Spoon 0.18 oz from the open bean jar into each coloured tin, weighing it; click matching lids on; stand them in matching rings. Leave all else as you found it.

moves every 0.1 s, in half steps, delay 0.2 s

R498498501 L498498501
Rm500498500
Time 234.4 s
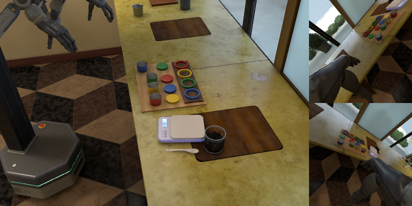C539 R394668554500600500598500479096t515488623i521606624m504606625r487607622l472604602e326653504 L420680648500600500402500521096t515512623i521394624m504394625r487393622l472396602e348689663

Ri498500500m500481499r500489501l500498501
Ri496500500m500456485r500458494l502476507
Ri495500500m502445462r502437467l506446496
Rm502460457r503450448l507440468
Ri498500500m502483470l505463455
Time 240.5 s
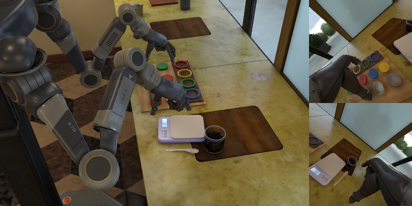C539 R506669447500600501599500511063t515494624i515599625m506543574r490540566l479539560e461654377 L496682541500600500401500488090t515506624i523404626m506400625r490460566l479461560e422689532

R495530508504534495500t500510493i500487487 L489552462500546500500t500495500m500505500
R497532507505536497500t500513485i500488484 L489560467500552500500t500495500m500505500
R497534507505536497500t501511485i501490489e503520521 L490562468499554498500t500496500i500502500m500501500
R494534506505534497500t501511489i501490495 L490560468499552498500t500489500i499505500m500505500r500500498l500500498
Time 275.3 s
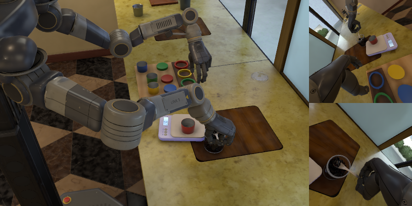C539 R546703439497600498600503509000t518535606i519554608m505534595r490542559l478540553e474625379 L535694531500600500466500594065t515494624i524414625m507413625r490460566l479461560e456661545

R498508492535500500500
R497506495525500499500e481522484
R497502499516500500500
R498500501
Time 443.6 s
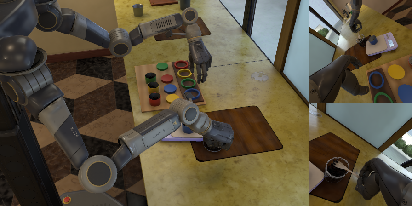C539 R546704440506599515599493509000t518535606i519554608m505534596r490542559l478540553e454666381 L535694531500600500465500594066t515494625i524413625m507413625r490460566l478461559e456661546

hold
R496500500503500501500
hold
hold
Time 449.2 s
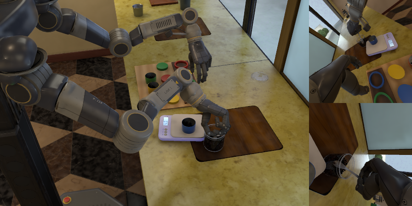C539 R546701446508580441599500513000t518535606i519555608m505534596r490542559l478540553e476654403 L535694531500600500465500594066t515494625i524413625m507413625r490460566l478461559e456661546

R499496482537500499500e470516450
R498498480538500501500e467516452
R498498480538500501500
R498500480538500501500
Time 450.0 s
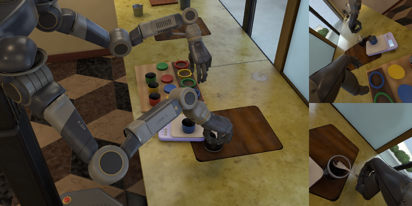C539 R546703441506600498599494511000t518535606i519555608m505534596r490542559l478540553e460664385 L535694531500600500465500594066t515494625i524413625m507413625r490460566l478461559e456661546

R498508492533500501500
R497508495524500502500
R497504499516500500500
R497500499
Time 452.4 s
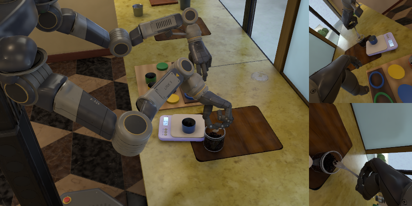C539 R546687444508574434599501513000t518535606i519555608m505534596r490542559l478540553e482644406 L535694531500600500465500594066t515494625i524413625m507413625r490460566l478461559e456661546

R498484513
R498482497500500500500
R497480479519500500500
R498484469536500502500
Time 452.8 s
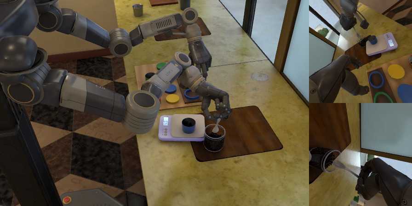C539 R546683448508559420599503512000t518535606i519555608m505534596r490542559l478540553e484641414 L535694531500600500465500594066t515494625i524413625m507413625r490460566l478461559e456661546

R499496463545500501500
R499508463548500502500
R495516465548502499500e461530428
R490520468547506497500
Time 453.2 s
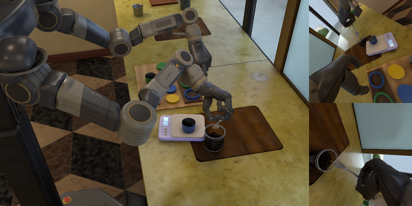C539 R546682442508578438599501513000t518535606i519555608m505534596r490542559l478540553e479645398 L535694531500600500465500594066t515494625i524413625m507413625r490460566l478461559e456661546

R477520474539514495500
R463518478530526491500
R451518481523536488500
R441518484518544487500
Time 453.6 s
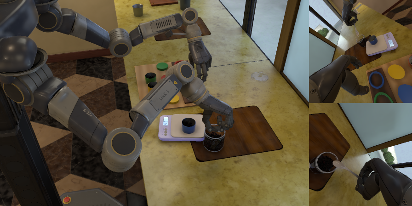C539 R543687437507594466600495504000t518535606i519555608m505534596r490542559l478540553e469654387 L535694531500600500465500594066t515494625i524413625m507413625r490460566l478461559e456661546

R438518490516546488500e473540505
R440520494516546488500e475538508
R442520497516546488500e475540517
R442520500516546488500e476540522
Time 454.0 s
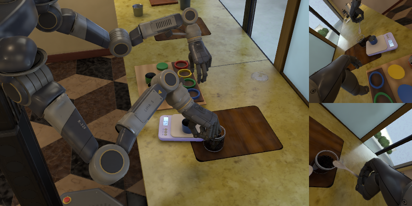C539 R531692434507597479595487471000t518535606i519555608m505534596r490542559l478540553e461664387 L535694531500600500465500594066t515494625i524413625m507413625r490460566l478461559e456661546

R445522505516546488500e477538528
R447522509516546488500e478538534
R449520512516546488500e480536537
R455518518516544488500e476540545
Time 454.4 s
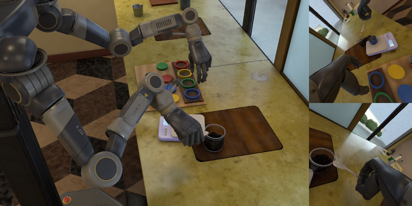C539 R519697435511599489577484438000t518535606i519555608m505534596r490542559l478540553e455673392 L535694531500600500465500594066t515494625i524413625m507413625r490460566l478461559e456661546

R466514521514536489500e444564578
R473514514509530492500e432566588
R473516509508528493500e442546575
R474524515509532492500e452532568
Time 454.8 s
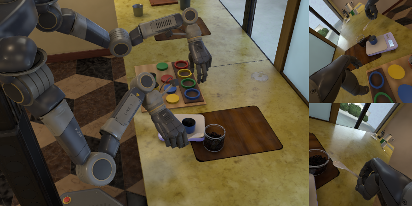C539 R510700439517598496553488416000t518535606i519555608m505534596r490542559l478540553e444685407 L535694531500600500465500594066t515494625i524413625m507413625r490460566l478461559e456661546

R476538522508538490500e459522567
R482554527505540490500e473512556
R488564531504538491500e491504543
R493556527503530493500e502500531
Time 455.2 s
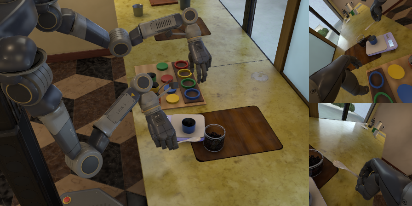C539 R505709444523597496524491403000t518535606i519554608m505534596r490542559l478540553e435691421 L535694531500600500465500594066t515494625i524413625m507413625r490460566l478461559e456660546

R497538518501520495500e506498522
R498520508501510497500
R498506504
hold
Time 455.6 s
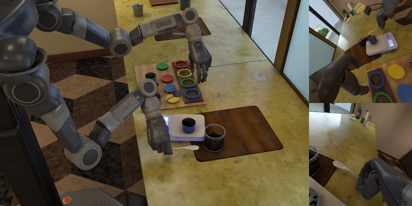C539 R505719448526596493507491401000t518535606i519554608m505534596r490542559l478540553e435690426 L535694531500600500465500594066t515494625i524413625m507413625r490460566l478461559e456661546

R497498499500500500500
hold
R499504498
R499512498
R499520498
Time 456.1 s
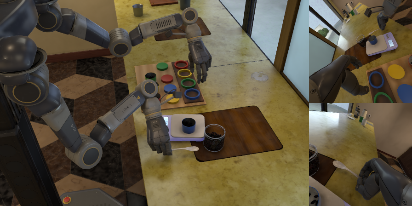C539 R504719448526596493507491401000t518535606i519554608m505534596r490542559l478540553e435690426 L535694531500600500465500594066t515494625i524413625m507413625r490460566l478461559e456661546

R499524498
R499522498
R496514498
R497506499
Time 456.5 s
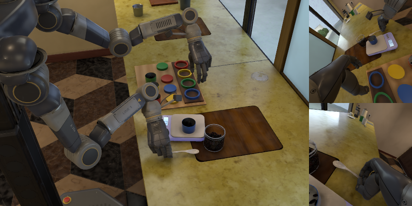C539 R505724448526596493507491401000t518535606i519554608m505534596r490542559l478540553e434691426 L535694531500600500465500594066t515494625i524413625m507413625r490460566l478461559e456661546

hold
hold
hold
hold
hold
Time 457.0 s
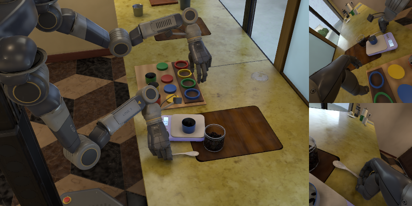C539 R505725448526596493507491401000t518535606i519554608m505534596r490542559l478540553e434691426 L535694531500600500465500594066t515494625i524413625m507413625r490460566l478461559e456661546

R498498497
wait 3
Rt500502499i500499499
Rt500499500i500501500
Rt500498500i500502500
Rt500496501i500503500
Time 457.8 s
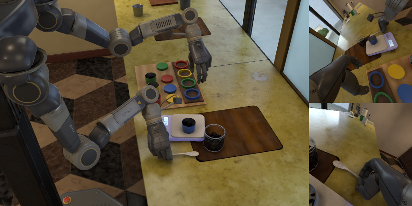C539 R505725448526596493507491401000t518535606i519555608m505534596r490542559l478540553e434691425 L535694531500600500465500594066t515494625i524413625m507413625r490460566l478461559e456661546

Rt500492502i499510500m500501496r500500502l500500502
Rt500494500m501503488r500498503l500499504
Ri499507500m501506483r500498504
Rt499499499m501505489r500498503l501499504
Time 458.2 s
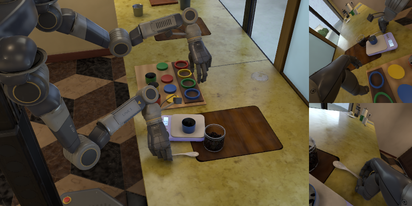C539 R505725448526596493507491401003t518530607i519562608m505535593r490542560l478540554e434691425 L535694531500600500465500594066t515494625i524413625m507413625r490460566l478461559e456661546

Rm500505492r500500502
Rm500502497r500500502
Rm500502497l500500501
R499498498m500502498r500500502
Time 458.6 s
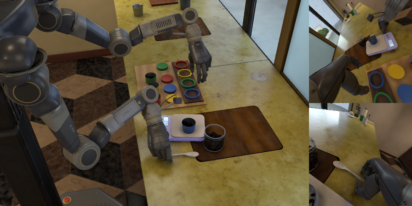C539 R505725448526596493507491401011t517528606i518566608m506542577r490540564l479539559e434691425 L535694531500600500465500594066t515494625i524413625m507413625r490460566l478461559e456661546

R499492498 L498498497
R497484499r500501501 L497498495
R497472499 L492500479500496500500
R499462498 L487502454500490500500
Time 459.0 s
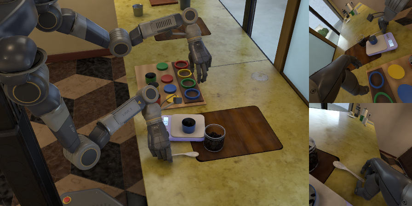C539 R505724448526596493507491401012t517528606i518566608m506543575r490540566l479539559e434691425 L535694531500600500465500594066t515494625i524413625m507413625r490460566l478461559e456661546

R503456489502498499500 L483506429500478500500
R509450476503496498500 L478510406500464500500
R516452457504494495500 L476514393500454500500
R526460438507490491500 L475516389500450500500
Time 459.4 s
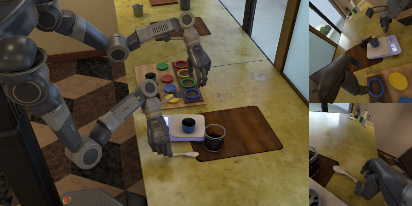C539 R505715446527596494508492401012t517528606i518566608m506543575r490540566l479539559e435691425 L533695519500600500453500588066t515494625i524413625m507413625r490460566l478461559e450670539

R532466425507488489500 L473516390500448500500
R534466421509488488500 L474514392500448500500
R535468423509488488500 L478514397500454500500
R533470427507488489500 L478512406500462500500
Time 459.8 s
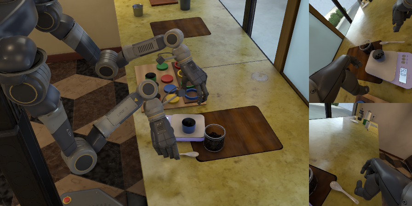C539 R512707432533594501515496401012t517528606i518566608m506543575r490540566l479539559e430692421 L527699495500600500424500565066t515494625i524413625m507413625r490460566l478461559e440680529

R525476441507490491500 L483508429497474499500
R517484459505492492500 L488502456497488499500
R508490479 L492500479500496500500
hold
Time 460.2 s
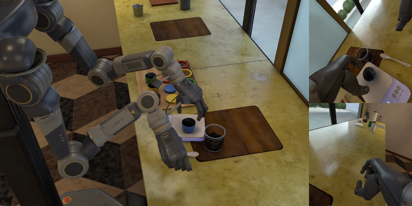C539 R519701418539592510523501403012t517528606i518566608m506543575r490540566l479539559e427692419 L524701476500600500410500544066t515494625i524413625m507413625r490460566l478461559e438682522

R499498503 L498498501
hold
hold
hold
